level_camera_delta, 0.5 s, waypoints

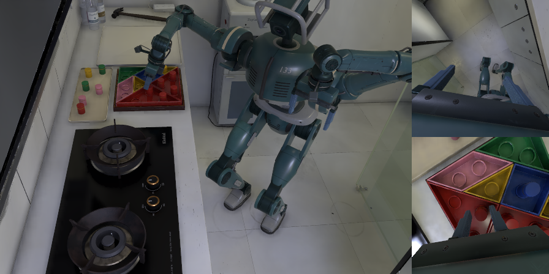R -196 949 1374, -29 96 4, 15 0 99, 41. L 363 727 911, 0 100 0, -79 0 62, 110. Base. Camera 1021, 4 67 74, 100 -6 0

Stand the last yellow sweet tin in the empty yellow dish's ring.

R322484580501517505500 L500500500 B500500500
